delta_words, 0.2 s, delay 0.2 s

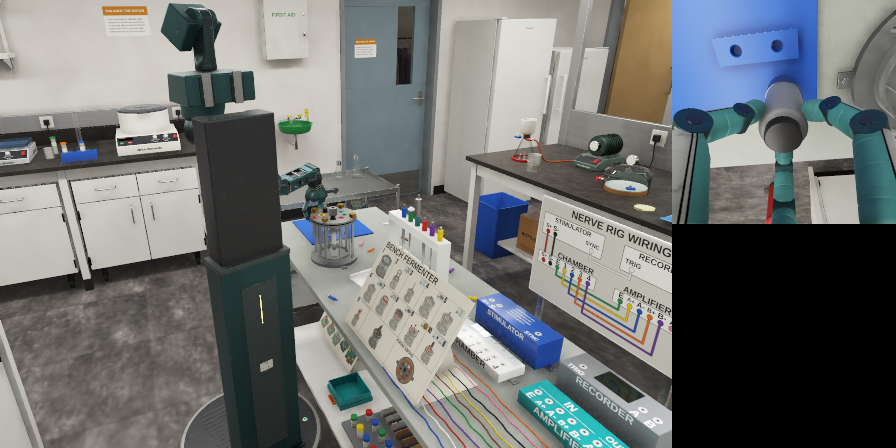R -98 773 1933, 0 100 0, -24 0 -97, 36, tips 0 -27 151, 22 13 151, -23 13 151. Base. Camera 875, -1 38 92, 100 2 0

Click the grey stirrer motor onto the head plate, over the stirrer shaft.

R right 32 up 88 near 11 tipaway 0 close 15t500534481i462478471m538477470 B500500500
